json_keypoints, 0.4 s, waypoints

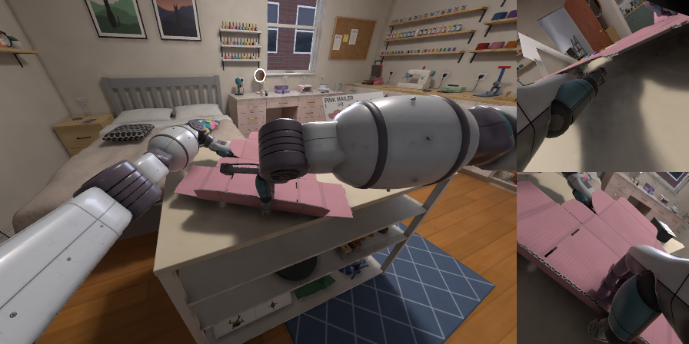R 673 -14 841, 3 0 -100, 100 -1 3, 38, tips 22 25 153, 30 84 154, 6 82 154. L 981 116 760, -3 -34 -94, 10 93 -34, 35, tips 72 -128 92, 38 -177 120, 6 -189 126. Base. Head 1 32. Camera 287 2 1184, 85 2 -53, 2 -100 0
{"right": {"points": [669.9, -13.7, 960.9, 644.2, -13.3, 840.2, 701.8, -14.0, 841.7], "thumb": [21.6, 25.0, 153.0], "index": [29.7, 84.1, 154.1], "middle": [5.8, 82.0, 153.9]}, "left": {"points": [984.9, 157.5, 873.1, 983.9, 142.1, 750.9, 978.7, 90.8, 769.8], "thumb": [72.2, -127.9, 91.5], "index": [37.6, -177.2, 119.8], "middle": [6.1, -189.3, 125.7]}, "base": [0.0, 0.0, 0.000], "head": [0.020, 0.558]}

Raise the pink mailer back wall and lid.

{"right": {"points": [679.4, -13.6, 949.4, 642.6, -13.4, 829.2, 717.2, -14.2, 829.6], "thumb": [21.6, 17.5, 153.5], "index": [29.7, 94.3, 154.5], "middle": [5.8, 93.5, 154.7]}, "left": {"points": [984.9, 157.7, 873.1, 984.0, 142.3, 751.0, 978.8, 90.9, 769.9], "thumb": [72.2, -127.8, 91.6], "index": [37.6, -177.3, 119.7], "middle": [6.1, -189.1, 126.0]}, "base": [0.1, -0.1, 0.000], "head": [0.021, 0.559]}
